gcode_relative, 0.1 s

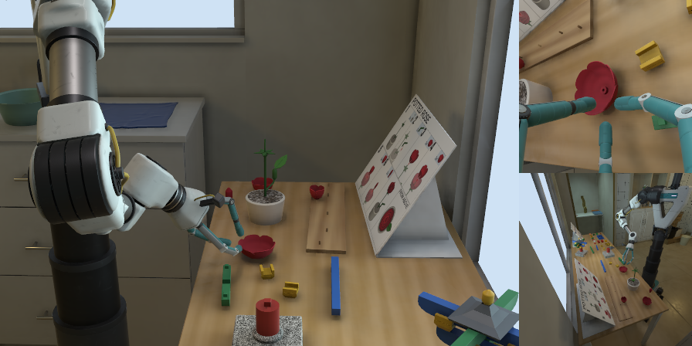R 303 -148 62, 67 25 -69, -65 -24 -72, 25, tips 0 -19 199, 16 9 199, -16 10 199. Base. Camera -98 -1296 699, 35 86 -37, 93 -37 -1

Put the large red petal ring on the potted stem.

G91 G1 X0.0 Y0.0 Z0.0 A0.0 B0.0 C0.0 S25.3
